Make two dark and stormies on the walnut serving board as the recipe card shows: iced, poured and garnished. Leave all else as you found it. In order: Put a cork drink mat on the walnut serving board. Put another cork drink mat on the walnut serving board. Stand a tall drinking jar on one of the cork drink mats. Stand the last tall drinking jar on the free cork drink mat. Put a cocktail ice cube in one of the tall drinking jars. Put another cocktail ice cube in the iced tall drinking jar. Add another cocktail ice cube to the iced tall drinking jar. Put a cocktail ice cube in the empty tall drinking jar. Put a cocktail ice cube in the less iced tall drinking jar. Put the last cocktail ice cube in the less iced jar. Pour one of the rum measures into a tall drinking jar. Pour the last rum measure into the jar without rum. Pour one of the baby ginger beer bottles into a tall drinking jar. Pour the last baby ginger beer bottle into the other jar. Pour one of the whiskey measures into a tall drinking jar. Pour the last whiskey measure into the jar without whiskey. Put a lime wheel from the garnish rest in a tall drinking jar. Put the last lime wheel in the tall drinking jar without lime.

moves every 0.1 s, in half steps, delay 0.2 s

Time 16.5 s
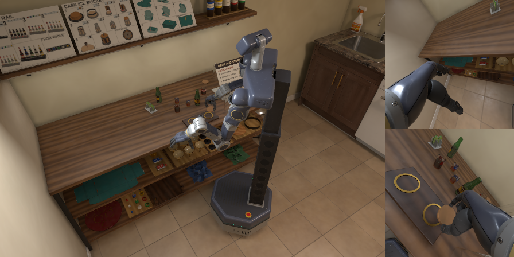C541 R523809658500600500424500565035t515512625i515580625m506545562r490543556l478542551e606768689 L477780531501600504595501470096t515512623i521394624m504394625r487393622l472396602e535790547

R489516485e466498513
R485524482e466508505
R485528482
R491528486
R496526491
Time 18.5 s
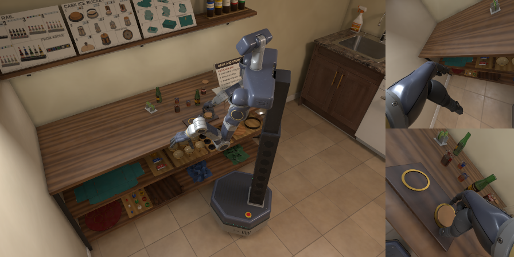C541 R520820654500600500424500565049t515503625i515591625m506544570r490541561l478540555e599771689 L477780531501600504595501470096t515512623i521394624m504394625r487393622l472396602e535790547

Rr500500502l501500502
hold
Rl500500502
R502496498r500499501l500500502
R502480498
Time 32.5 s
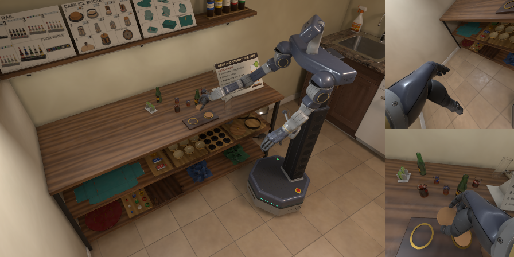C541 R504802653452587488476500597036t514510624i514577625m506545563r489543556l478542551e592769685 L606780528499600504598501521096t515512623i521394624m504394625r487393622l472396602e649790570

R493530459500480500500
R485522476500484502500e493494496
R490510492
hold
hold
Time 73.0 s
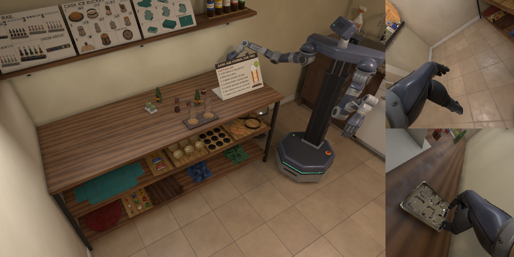C541 R577810823486597522409496459022t515521625i515573626m506543575r490540566l478539559e673778792 L753813590497600502573501568096t515512623i521394624m504394625r487393622l472396602e769822648

hold
hold
R509498506
R514498509500502500500
R512498509
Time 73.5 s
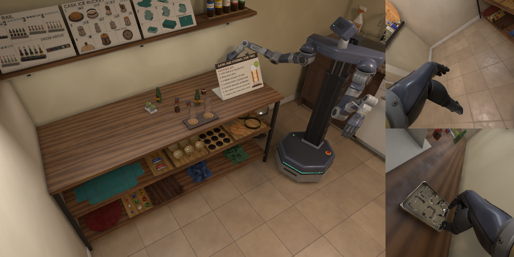C541 R578810823486597522409496459022t515521625i515573626m506543575r490540566l478539559e673779792 L753813590497600503573501568096t515512623i521394624m504394625r487393622l472396602e768822648

R505498503
hold
hold
hold
R500510502500502502500
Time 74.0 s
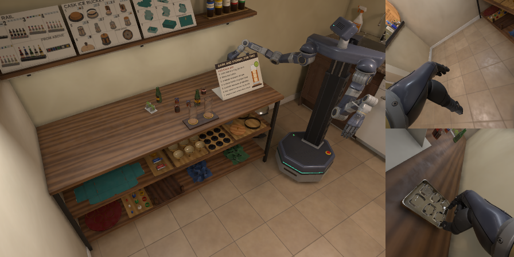C541 R579810825486597522409496459022t515521625i515573626m506543575r490540566l478539559e674779792 L753813590497600503573501568096t515512623i521394624m504394625r487393622l472396602e768822648

R497524505500504502500
R496536507500504500500
R494538507
R497530505500502500500
R499518504
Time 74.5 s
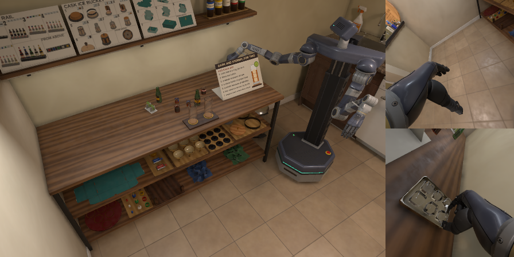C541 R578816826486597522408496462022t515521625i515573626m506543575r490540566l478539559e674780791 L753813590497600503573501568096t515512623i521394624m504394625r487393622l472396602e768822648

R502508502
hold
hold
Rt501505500i500495500
Rt500506500i500494500
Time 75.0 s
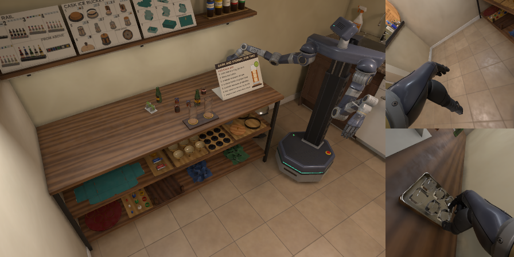C541 R577819827486597522407495462022t515521624i515573626m506543575r490540566l478539559e673780790 L753813590497600503573501568096t515512623i521394624m504394625r487393622l472396602e768822648

hold
Rt500505500i500494500
R504498499t500504499i500495499m500500499
Rt501508498i501491498m500500497r500500498l501500498 L504500499
Rt501512497i502488496r500500497
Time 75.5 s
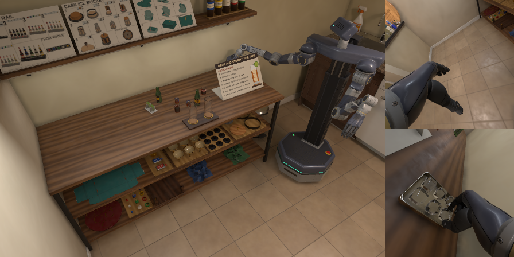C541 R577820827486597522407496462016t515525625i515569626m506543574r490540566l478539559e673781790 L753813590497600502573501568096t515512623i521394624m504394625r487393622l472396602e768822648

Rm500500497l501501497
Rt501513497i501488497m500500497r500500497
Ri501488497m500500497r500500497l501500498
Rm500500497l500500498
R502494500m500500497r500500497l500500498
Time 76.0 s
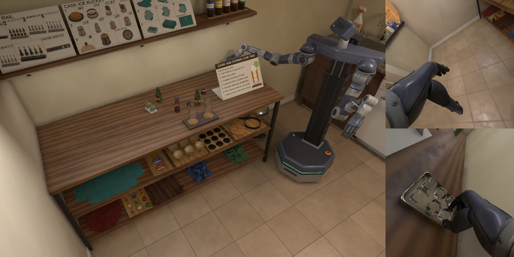C541 R577820827486597522407496462015t515525624i515567625m506544570r490540562l479540556e673781790 L753813590497600503573501568096t515512623i521394624m504394625r487393622l472396602e768822648

R502476500
R502456498m500500497r500501497l500501498
R503436495
R503420488m500500497r500501498l500501498
R497410475e497468512
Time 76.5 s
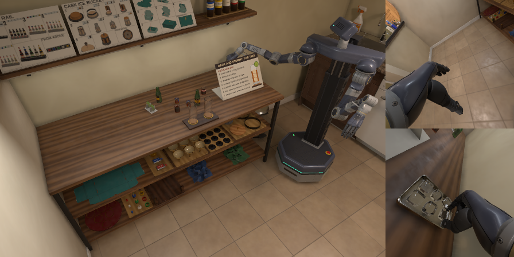C541 R577814827486597522408496462015t515525624i515567625m507544566r490541559l479541553e673779791 L753813590497600502573501568096t515512623i521394624m504394625r487393622l472396602e768822648

R494408462m500501498r500501498l500501498
R493410449
R489412440
R487416436500498500500
R486420433
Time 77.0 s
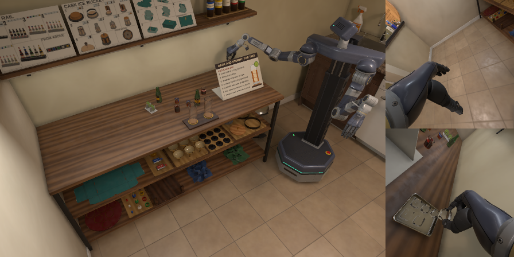C541 R575790817486596522407495462015t515525624i515567625m507545563r490542556l478542551e671772793 L753813590497600502573501568096t515512623i521394624m504394625r487393622l472396602e768822648

R484424431
R483426427
R484430425e473462482
R483434420e474460480
R481440418e469458475
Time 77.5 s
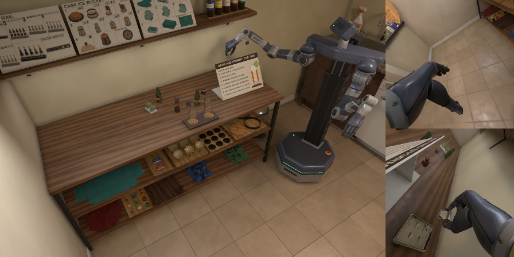C541 R570769798486596522408495462015t515525624i515567625m507545563r490542556l478542551e664763790 L753813590497600502573501568096t515512623i521394624m504394625r487393622l472396602e768822648

R482444414
R480448412
R479454409
R479462407
R480468405500498502500
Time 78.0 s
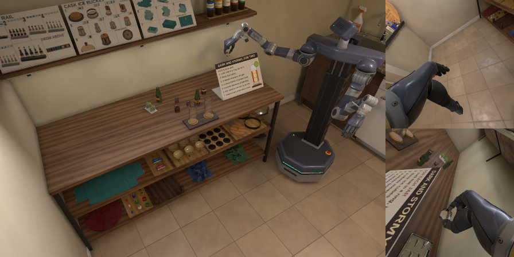C541 R564754775486596522408496461015t515525624i515567625m507545563r490542556l478542551e656753782 L753813590497600503573501568096t515512623i521394624m504394625r487393622l472396602e768822648

R479476401
R481482402
R483490402500498500500e475478447
R484496406e480482451
R488502424500498502500
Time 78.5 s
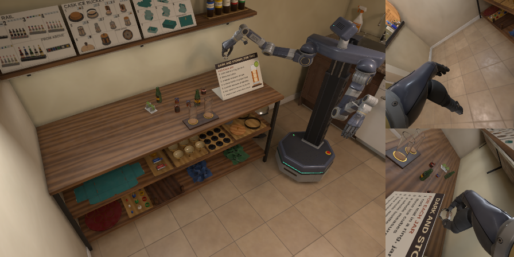C541 R557748748486597522408495461015t515525624i515567625m507545563r490542556l478542551e647746769 L753813590497600502573501568096t515512623i521394624m504394625r487393622l472396602e768822648

R493504447
R498502473
hold
hold
hold
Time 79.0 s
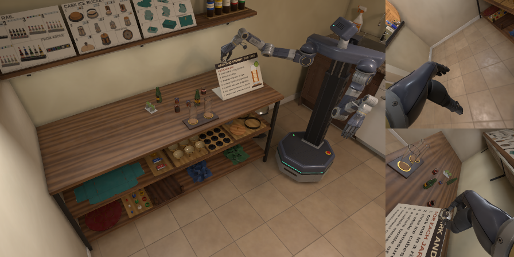C541 R554749733485596522409495459015t515525624i515567625m507545563r490542556l478542551e643744759 L753813590497600503573501568096t515512623i521394624m504394625r487393622l472396602e768822648

hold
B506501500
B516504500
B528507499
B538509499
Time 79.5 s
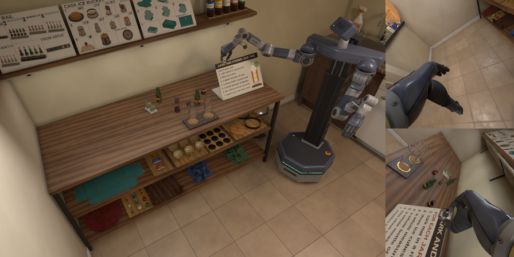C541 R554749732485596521409494459015t515525624i515567625m507545563r490542556l478542551e643744758 L753812589497600502573501568096t515512623i521394624m504394625r487393622l472396602e768822648

B545510499
B550511499
B553512499
B553512499
B550512499
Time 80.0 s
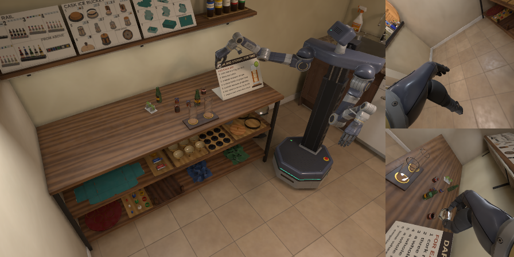C541 R540749712485596522409495460015t515525624i515567625m507545563r490542556l478542551e631744740 L739813568497600503574501568096t515512623i521394624m504394625r487393622l472396602e756822629

R506496501500500500500 B545511499
B538509499
B529506499
B518504500
hold
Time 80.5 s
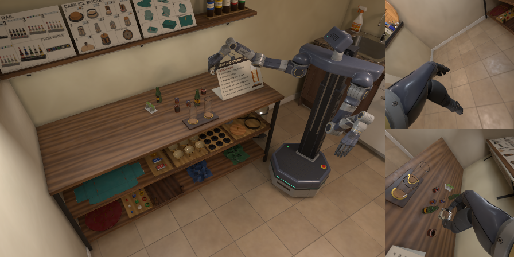C541 R527749691485596522408495460015t515525624i515567625m507545563r490542556l478542551e618744719 L725813546497600503574500567096t515512623i521394624m504394625r487393622l472396602e742822607

hold
hold
hold
hold
R499500494t500513497r499501500
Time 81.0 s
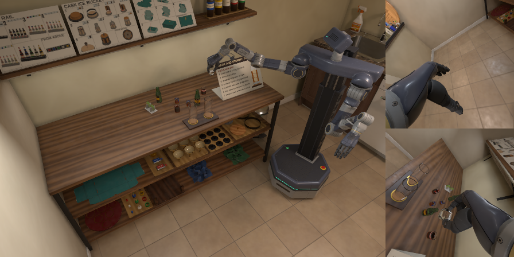C541 R526749690485597522408495460015t515525624i515567625m507545563r490542556l478542551e615744715 L725813545497600502574501568096t515512623i521394624m504394625r487393622l472396602e740822603

hold
hold
hold
hold
R500502482
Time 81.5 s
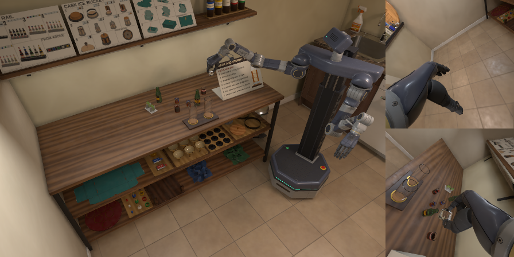C541 R526749689485596522408495460015t514525624i515567625m507545563r490543556l478542551e615744715 L724813545497600503574501567096t515512623i521394624m504394625r487393622l472396602e739822603

R494506460
R491514437
R489520420500498500500
R489530412
R489536410500498500500
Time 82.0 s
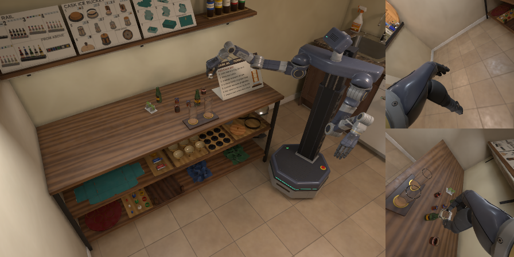C541 R524752679485597522409495460015t514525624i515567625m507545563r490543556l478542551e614744710 L724813544497600503574501568096t515512623i521394624m504394625r487393622l472396602e739822603

R490546414
R492554423
R496560442500498502500
R500562463
R501554484e498528500
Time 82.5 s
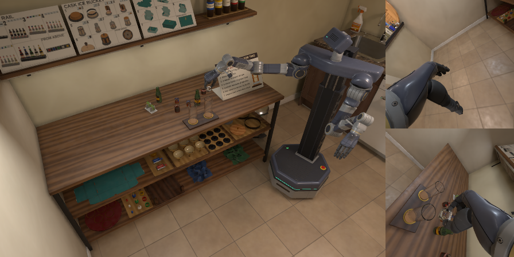C541 R520764656486597522409496459015t514525624i515567625m507545563r490543556l478542551e611747695 L724813544497600503574501568096t515512623i521394624m504394625r487393622l472396602e739822603

R503542497
R504528501
R504522501
R502514498
R502512500t501510498i502491498
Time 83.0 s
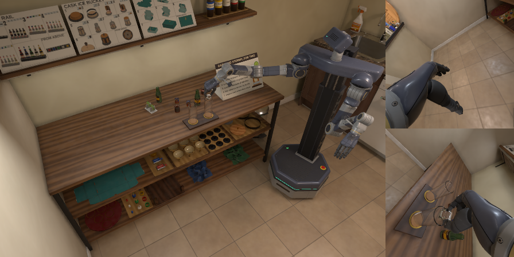C541 R520777653485597521409495458015t514525624i515567625m507545563r490543556l478542551e611755695 L724813545497600502574501568096t515512623i521394624m504394625r487393622l472396602e740822603

Rt500503499i500497499
Rt500499500i500501500
R504496501t500498500i500502500
Rt500497500i500503500
Rt500495500i500505500m500500501r500500501l500500501
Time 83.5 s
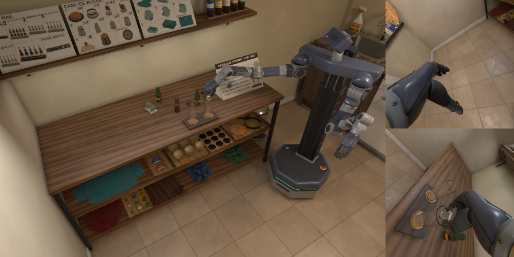C541 R519779653485597521409495458017t514524624i515569625m507545563r490543556l478542551e611757695 L724813544497600503574501568096t515512623i521394624m504394625r487393622l472396602e740822603

Rm500499505r500500503l500498504
Rt501497500m500498507r500499503l500499503
Rm500498508r500498507l500499504
Rm500500506r500499504
Rm500501504r500500504l501498504
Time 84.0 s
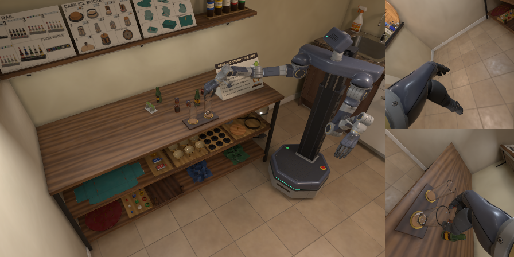C541 R519779653485597521409495458024t514519624i515574625m507543568r490542559l478541554e611757695 L724813544497600503574501568096t515512623i521394624m504394625r487393622l472396602e740822603

Rr500500502l501498503
Rm500501502r500500502l501499503
Rr500500502
Rr500500502l500500502
R504494499r500499501
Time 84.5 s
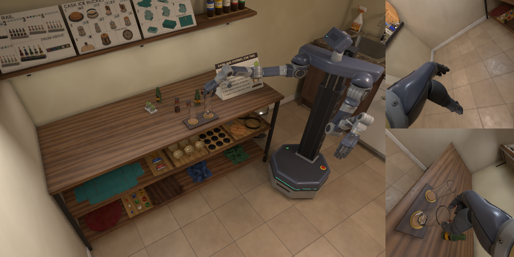C541 R519779653485597521409495458024t515519624i515574625m507544574r490541564l478539558e611757695 L724813544497600503574501568096t515512623i521394624m504394625r487393622l472396602e740822603

R507478495
R510458492t500501500i500499500
R513440488t501505499i501495499m500500499r500500499l501500499
R514428491t500501500i500499500m499500500r501500500l501500500
R515422514500500498500t500504500i500496500m500500499r500500499l501500499
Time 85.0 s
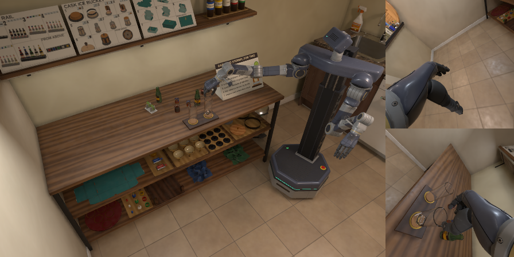C541 R520774652485597521409495458024t515520624i515574625m507544574r490540566l478539560e611755694 L724813544497600503574501568096t515512623i521394624m504394625r487393622l472396602e740822603

R516424540498502498500t500499501i500502501m500500501r500500501l500501500
R514444550t500499500i500501500
R510466547m500500501
R506484528
Rl500499500
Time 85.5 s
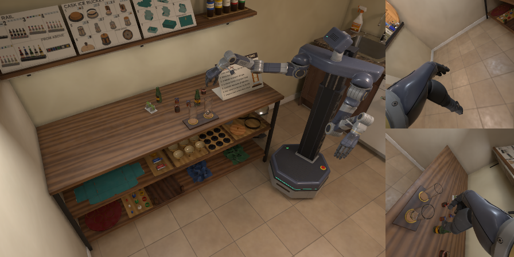C541 R523756659486597521409496459022t515521624i515573625m506544575r490540566l479540559e611745696 L724813545497600503574501567096t515512623i521394624m504394625r487393622l472396602e740822603

hold
hold
hold
hold
B497499500
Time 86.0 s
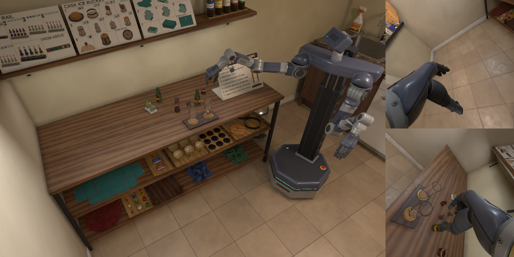C541 R524755661486597521409496459022t515521624i515573625m506544575r490540566l478539559e611744698 L724813544497600503574501568096t515512623i521394624m504394625r487393622l472396602e740822603

R504498501 B489496500
B477492500
B464488500
B454484500
B447481499
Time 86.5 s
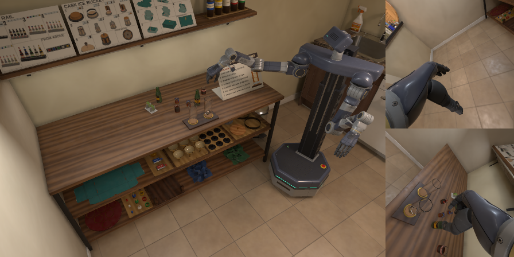C541 R526755666486597521409496459022t515521624i515573625m506544575r490540566l478539559e613745703 L727813550497600503574500567096t515512623i521394624m504394625r487393622l472396602e742822608

B443480499
B441480500
B442480500
B446481500
B452483500
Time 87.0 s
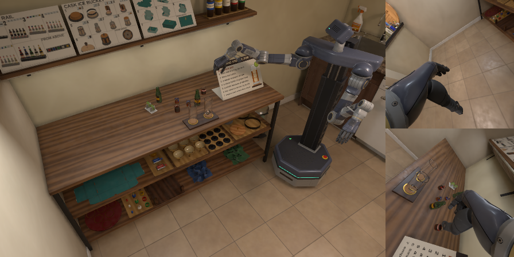C541 R541755696486597521409496459022t515521624i515573625m506544575r490540566l478539559e627745730 L741813580497600502574501567096t515512623i521394624m504394625r487393622l472396602e756822635

B461486500
B471490499
B483494500
hold
hold
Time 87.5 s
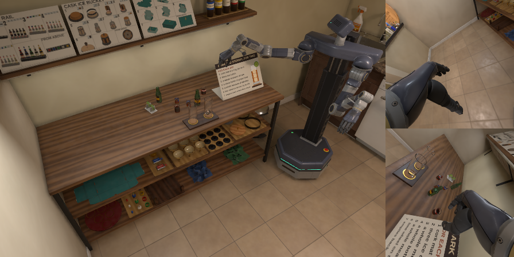C541 R551755718486597520409495459022t515521624i515573625m506544575r490540566l478539559e638744752 L751813601497600502574501567096t515512623i521394624m504394625r487393622l472396602e767822658

hold
hold
hold
hold
hold
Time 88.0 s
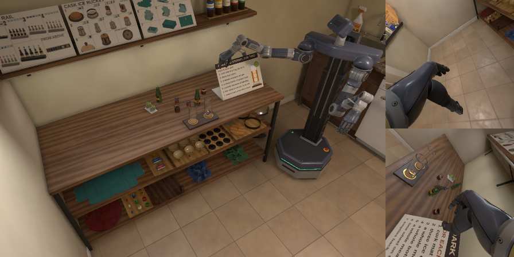C541 R551755717486597521409496459022t515521624i515573625m506544575r490540566l478539559e639745754 L751813600497600503574500567096t515512623i521394624m504394625r487393622l472396602e767822659

hold
hold
hold
R508492520
R511486543
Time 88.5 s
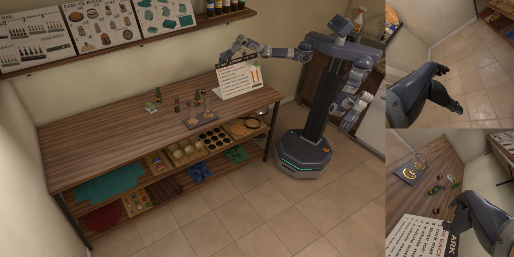C541 R551755717486597521409496459022t515521624i515573625m506544575r490540566l478539559e639745754 L751813601497600503574501567096t515512623i521394624m504394625r487393622l472396602e767822660

R513484570500502498500
R517484590
R521490601500502498500
R522498605498504498500
R522504605
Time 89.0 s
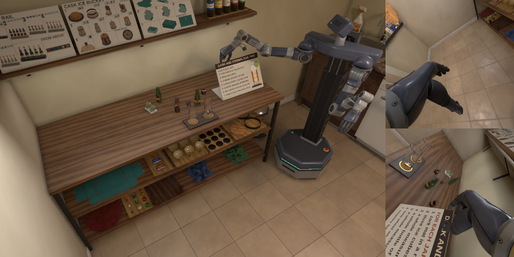C541 R554752734487597521409496460022t515521624i515573625m506544575r490540566l478539559e640746763 L751813601497600503574501567096t515512623i521394624m504394625r487393622l472396602e767822660

R522510603498502498500e525516563
R525514602498502498500
R525520602497502497500
R525526600494502499500
R525532600494500499500
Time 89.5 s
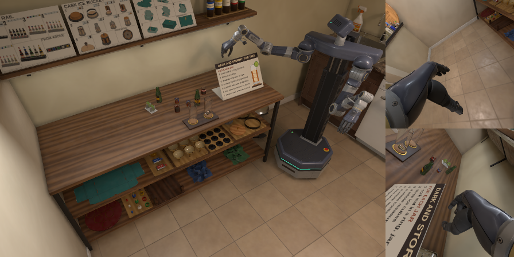C541 R560755763489597520407498462022t515521624i515573625m506544575r490540566l478539559e647751780 L751813601497600503574501567096t515512623i521394624m504394625r487393622l472396602e768822660

R526538598495500497500
R525544593493500496500
R523552589490500498500
R524560585490500498500e532528534
R522568578489498495500
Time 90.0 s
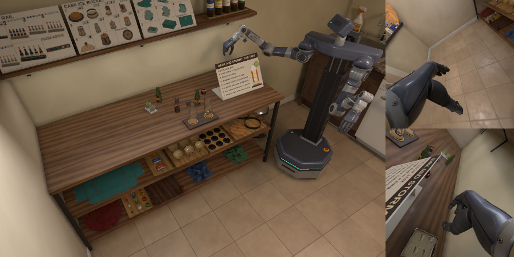C541 R566766789492599513407497463022t515521624i515573625m506544575r490540566l478539559e655759792 L751813601497600503574501567096t515512623i521394624m504394625r487393622l472396602e768822660

R520576570488498497500
R516586557488498497500
R512592548490500498500
R509594535492500498500
R505594522494500499500
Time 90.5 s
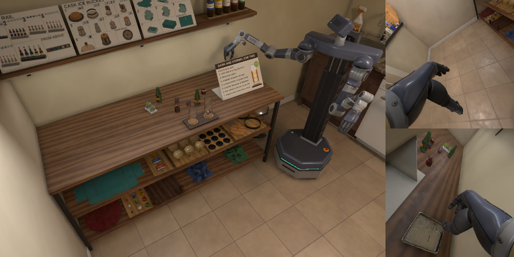C541 R570787808494600502408496462022t515521624i515573625m506544575r490540566l478539559e662768798 L751813601497600503574501567096t515512623i521394624m504394625r487393622l472396602e767822660

R504580511
R502560502498500500500
R502530500
hold
hold
